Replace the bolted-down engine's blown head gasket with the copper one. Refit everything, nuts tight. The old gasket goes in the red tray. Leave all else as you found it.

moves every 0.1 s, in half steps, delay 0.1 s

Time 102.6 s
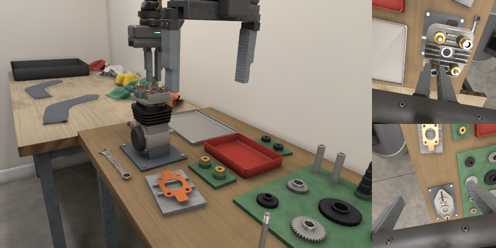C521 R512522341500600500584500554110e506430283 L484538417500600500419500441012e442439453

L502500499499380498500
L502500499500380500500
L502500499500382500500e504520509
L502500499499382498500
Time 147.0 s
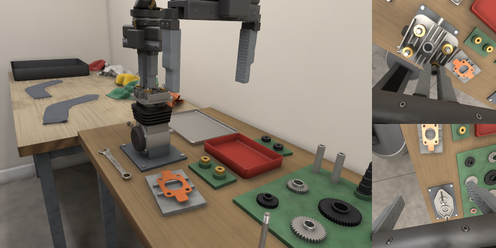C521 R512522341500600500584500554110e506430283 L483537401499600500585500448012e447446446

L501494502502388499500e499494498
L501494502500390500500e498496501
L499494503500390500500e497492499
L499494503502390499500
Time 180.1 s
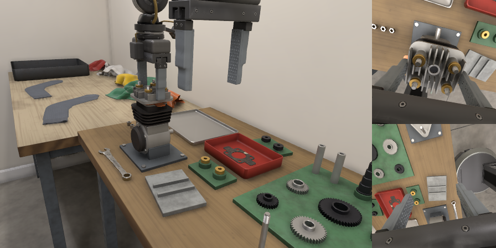C521 R512522341500600500416500446076e509436282 L484544409500600500554500416086e446442447

L500500500
hold
hold
L500486500
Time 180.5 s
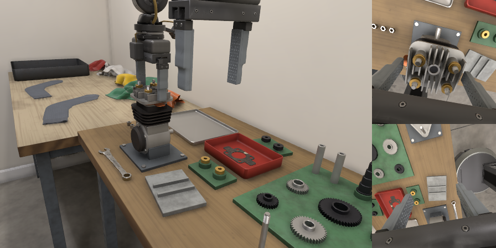C521 R512522341500600500416500446076e509436282 L484544409500600500554500416102e446442447

L500458500
L500438500
L498436501
L498452501e484464494
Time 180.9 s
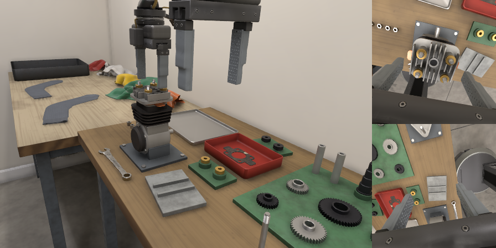C521 R512522341500600500416500446076e509436282 L484535409500600500554499416102e443437447

L500476500
hold
hold
hold
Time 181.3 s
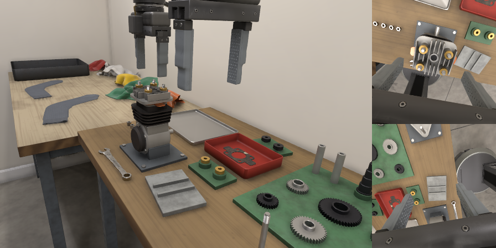C521 R512522341500600500416500446076e509436282 L484531409500600500554500416102e441433447

L486500528500474500460
L473498559500446500460
L462496585500424500460
L458500600500410500500
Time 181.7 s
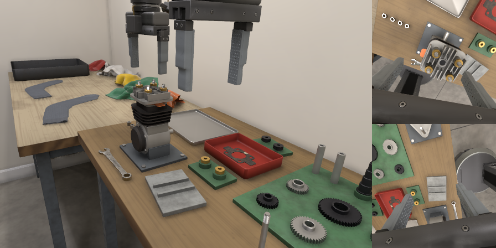C521 R512522341500600500416500446076e509436282 L480530417500600500574500433102e439433453

L456518601501404502500e456518586
L460540591501402502460e463532576
L471570564500404500460e483556562
L481596538500404500460e505578543
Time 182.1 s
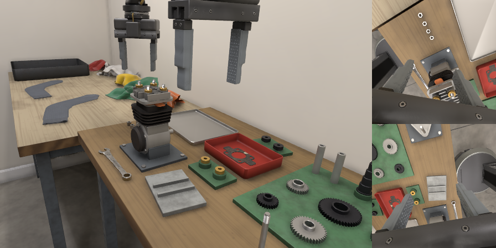C521 R512522341500600500416500446076e509436282 L471536437500600500600500497063e430437471

L493610518501414502466e524592520
L499614507501428502500e527592508
L500614500500458500500e526590500
L501608497e520584500
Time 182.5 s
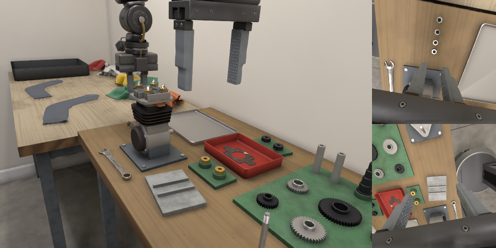C521 R512522341500600500416500446076e509436282 L470560440499600500585501552026e433456477

L499592498499498498500e516570496
L499570498
L500538500
L500512500
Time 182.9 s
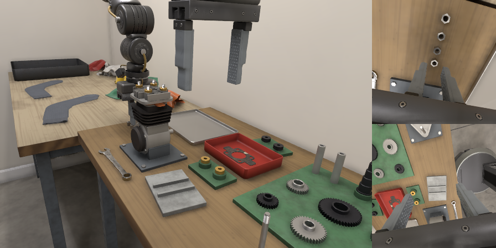C521 R512522341500600500416500446076e509436282 L470578440500600499584501554026e436471477

hold
hold
hold
hold
L500516500
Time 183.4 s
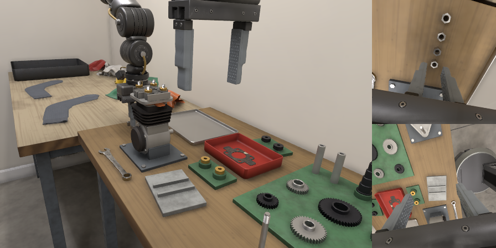C521 R512522341500600500416500446076e509436282 L470578440500600499584500554026e436472477

L498530501503498501500
L498534501
L501526502
hold
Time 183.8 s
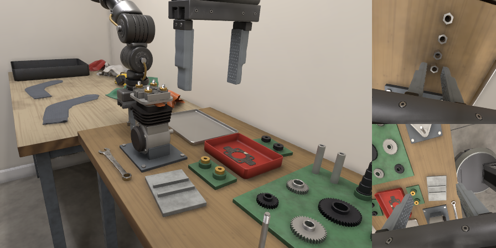C521 R512522341500600500416500446076e509436282 L470584440499600501584500555026e438477476

L500504500
hold
hold
L500498500500500500474
hold
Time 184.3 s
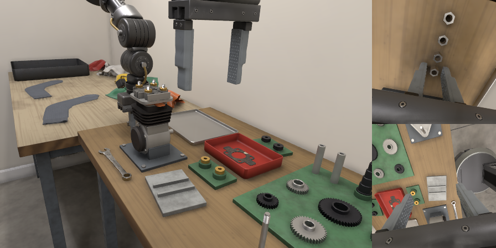C521 R512522341500600500416500446076e509436282 L470585440500600501584500555026e438477476

hold
hold
L500500500
hold
L500496500
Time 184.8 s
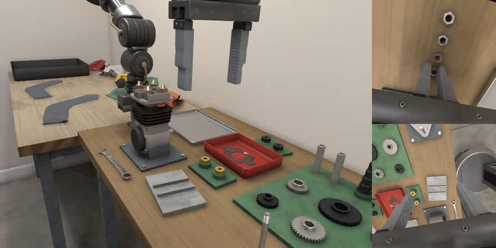C521 R512522341500600500416500446076e509436282 L470585440500600501584500555012e438477476

L500478500
L500456500
L500428500e490442508
L499406498e486424508
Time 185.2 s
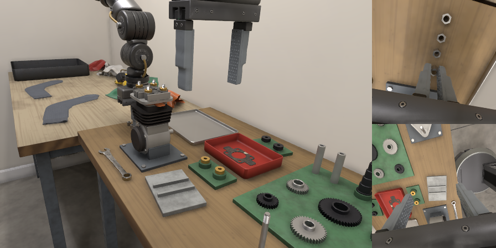C521 R512522341500600500416500446076e509436282 L470578440500600501584500555012e437474476

L498392501e483418505
L498392501500498500500e479420502
L500392500498484501500e475422502
L501390497498468501500
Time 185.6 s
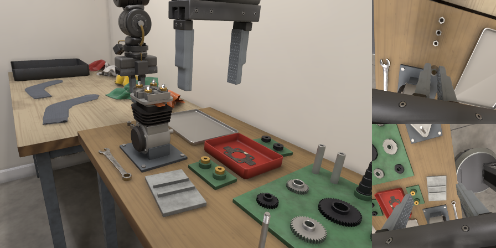C521 R512522341500600500416500446076e509436282 L470556440500600501583499556012e433458478

L505396485500458500500
L508402468501454502500
L519426442501454502500
L529450418500452500500
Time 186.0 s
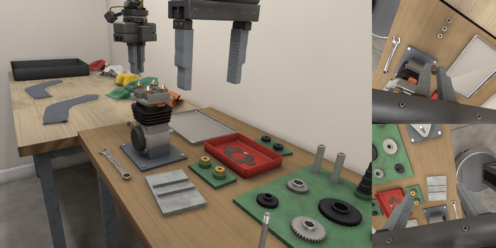C521 R512522341500600500416500446076e509436282 L471534436500600500561500579012e429443476

L532478402500452500500e549490425
L534496396500452500500e553500419
L534504395500454500500e553512415
L532508400499456498500e546518420
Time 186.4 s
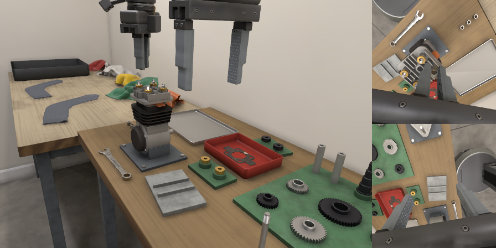C521 R512522341500600500416500446076e509436282 L478530415499600501531500595012e439440461

L525518425499466498500
L516524450497478499500
L508518477498490501500
hold
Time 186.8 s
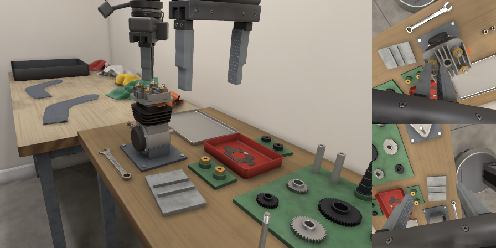C521 R512522341500600500416500446076e509436282 L483534400500600500509500600012e447445447

hold
L498500501
L500502500
L500514500
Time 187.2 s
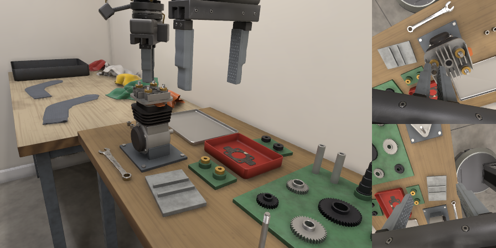C521 R512522341500600500416500446076e509436282 L483534401499600500509500600012e447446447

L498524501499508498500
L498520501499548498500
L498510501500590500500e498484490
L499504498500614500500e496476484
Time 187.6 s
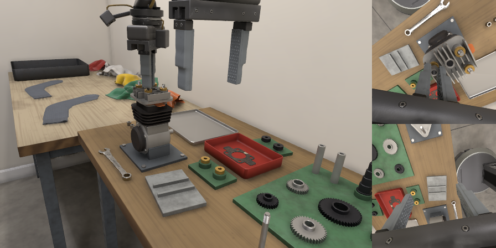C521 R512522341500600500416500446076e509436282 L483537401500600500531500595012e448447447

L499504498500620500500
L497504499500620500500
L497504499500620500500e494474485
L497504499500618500500
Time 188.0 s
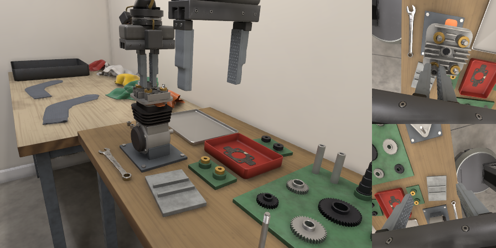C521 R512522341500600500416500446076e509436282 L483537401500600500592500538012e447442444

L497504499500618500500
L497504499500620500500e494476481
L497504499500622500500
L497504499500622500500
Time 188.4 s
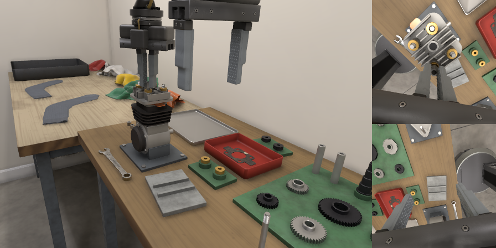C521 R512522341500600500416500446076e509436282 L483537401500600500589500455012e445437441

L497504499500618500500e493478479
L497504499500620500500e496486486
L498504501500620500500
L498504501500620500500e500500500
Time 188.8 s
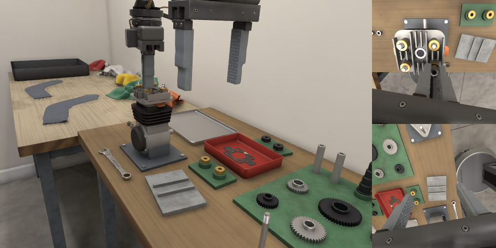C521 R512522341500600500416500446076e509436282 L483537401500600500523500403012e444432437

L498504501500618500500
L498504501500618500500e502506504
L498504501500620500500e503506503
L498504501499620503500e503506503
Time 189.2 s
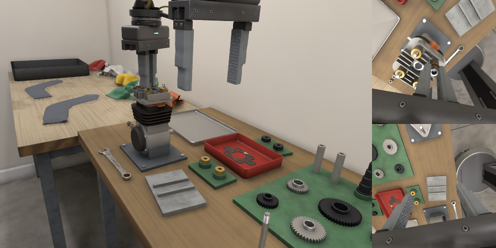C521 R512522341500600500416500446076e509436282 L483537401500600500441501419012e444432436

L498504501501620502500e501502497
L500504500500620500500e502504499
L500504500500618500500e503504501
L500504500501618502500e501502497
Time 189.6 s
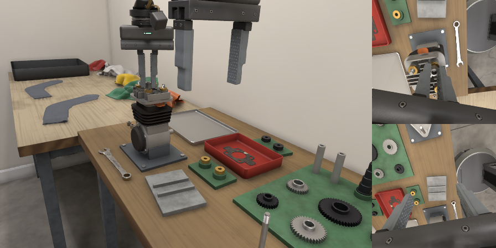C521 R512522341500600500416500446076e509436282 L483537401500600500400500493012e444432437

L500504500501618502500e503506501
L499504498500618500500
L499504498500612500500
L500504500501572502500
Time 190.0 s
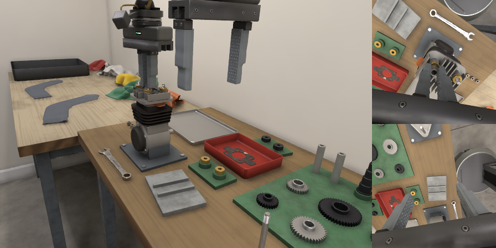C521 R512522341500600500416500446076e509436282 L483537401501600500429500571012e444432437

hold
hold
hold
L498504501500502500510
L498504501500500500509
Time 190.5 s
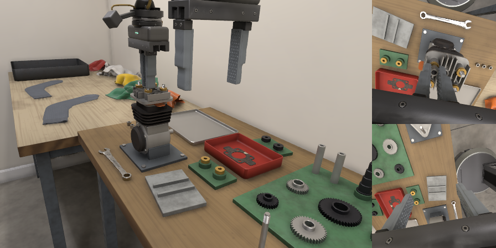C521 R512522341500600500416500446076e509436282 L483537401500600500446500584012e443430435

hold
L500504500
L500500500500492500500
L500498500500452500500
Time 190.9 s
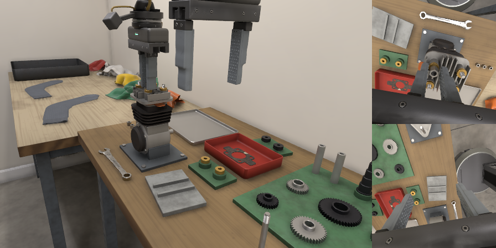C521 R512522341500600500416500446076e509436282 L483538401500600500446500584021e444431435

L500498500500408500500
L500500500500388500500
L500500500500382500500
L498500501500380500500
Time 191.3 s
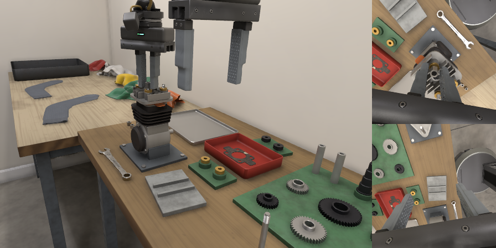C521 R512522341500600500416500446076e509436282 L483538401500600500406500533021e445434438

L498500501500382500500
L500500500500382500500
L500500500500380500500
L500500500500380500500e505520511
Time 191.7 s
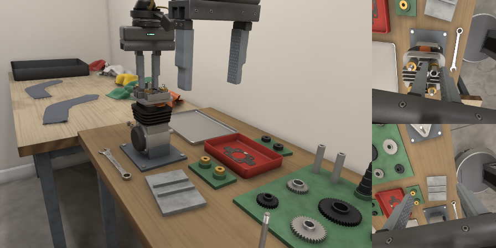C521 R512522341500600500416500446076e509436282 L483538401500600500414500449021e446440443

L500500500500380500500
L500498500502380499500
L498500501502382499500
L498500501500382500500
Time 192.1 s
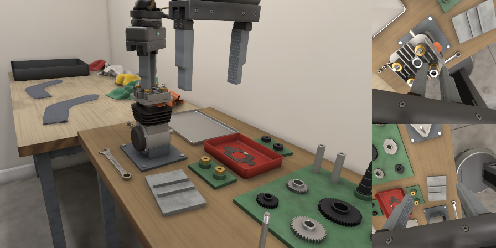C521 R512522341500600500416500446076e509436282 L483538401500600500484500401021e447445445

L500500500500380500500e502506504
L500500500500380500500
L499500498500380500500e499496498
L497500499500382500500e499496498
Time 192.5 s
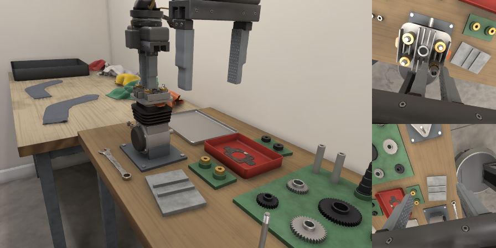C521 R512522341500600500416500446076e509436282 L483538401500600500566500425021e448448447

L500498500500382500500e498492496
L500500500500382500500e499498498
L500500500500380500500e500502500
L500498500500380500500e500500500
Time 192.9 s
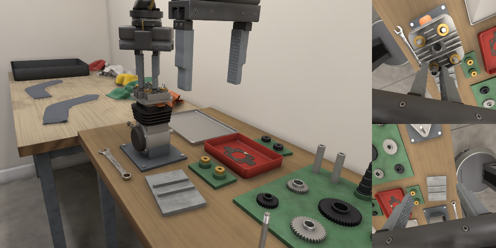C521 R512522341500600500416500446076e509436282 L483538401500600500600500501021e448447447

L498500501500380500500e501502502
L498500501500382500500e500498500
L500500500500388500500e500500500
L500500500500428500500
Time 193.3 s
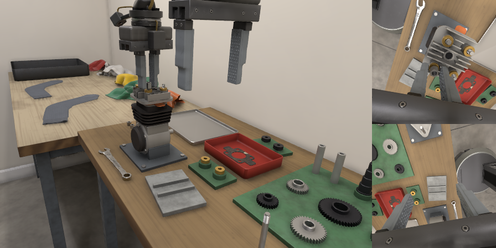C521 R512522341500600500416500446076e509436282 L483538401500600500564500577021e448447447

hold
hold
hold
L500498500500500500479
hold
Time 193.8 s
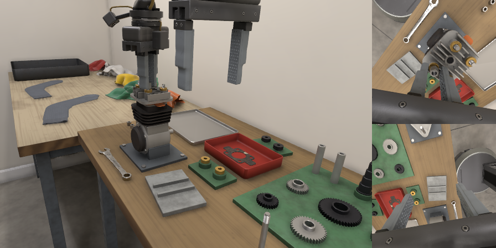C521 R512522341500600500416500446076e509436282 L483538401500600500546500589021e448448447

hold
hold
L499500498500526500500
L499500498500572500500
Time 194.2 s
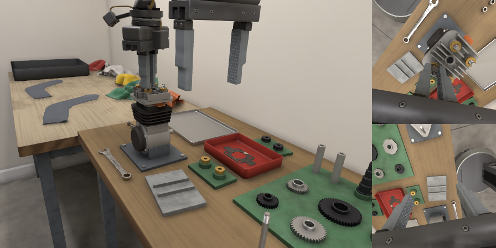C521 R512522341500600500416500446076e509436282 L483537401500600500546500589012e448447447

L499500498500608500500
L499500498500618500500e493472488
L499500498500618500500
L499500498500618500500
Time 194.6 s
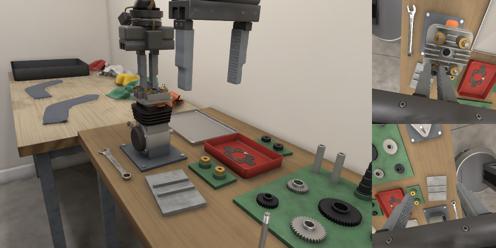C521 R512522341500600500416500446076e509436282 L483538401500600500591500540012e447444445

L499500498500620500500e494474485
R500500500 L497500499500620500500
L497500499500620500500
L497500499500618500500e493474479
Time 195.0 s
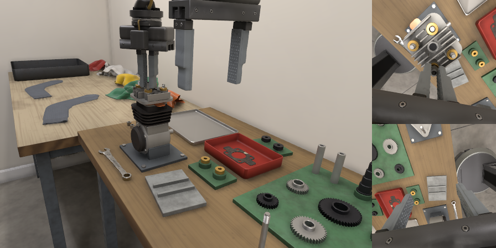C521 R512522341500600500416500446076e509436282 L483538401500600500590499456012e446438442

L497500499500620500500
L497500499500620500500
L497500499500620500500
L497500499500620500500e497492488
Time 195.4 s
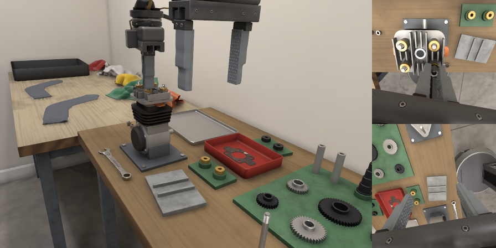C521 R512522341500600500416500446076e509436282 L483538401500600500524500403012e444433438

L497500499500618500500e502504499
L497500499500618500500
L497500499500620500500e502502499
L497500499500618500500
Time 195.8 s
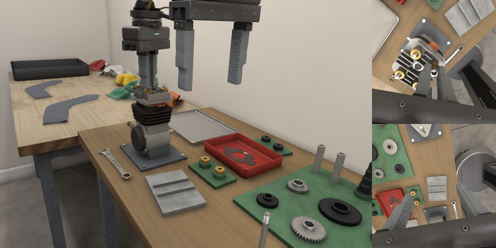C521 R513522341500600500416500446076e509436282 L483538401500600500440500420012e444432436

L497500499500620500500e502504504
L497500499500620500500e502506504
L498500501500620500500e502504504
L498500501500618500500e501502502
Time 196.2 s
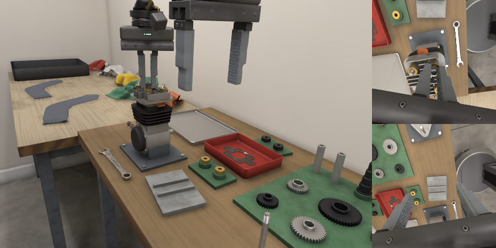C521 R513522341500600500416500446076e509436282 L483538401500600500400500495012e444432437

L498500501500620500500e501500497
L498500501500620500500
L498500501500592500500
L498500501500546500500
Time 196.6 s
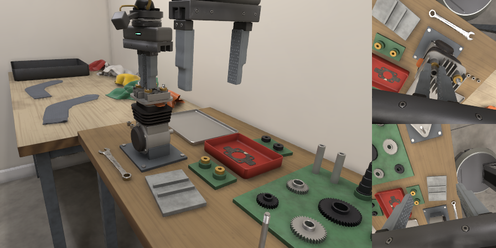C521 R512522341500600500416500446076e509436282 L483538401500600500432500573012e444431436

hold
L498500501501502502500
hold
hold
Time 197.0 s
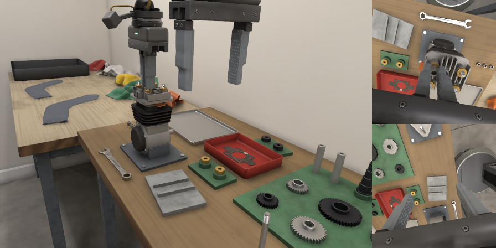C521 R512522341500600500416500446076e509436282 L483538401500600500448500586012e443430435

L500500500500498500510
L500500500500498500509
hold
hold
hold
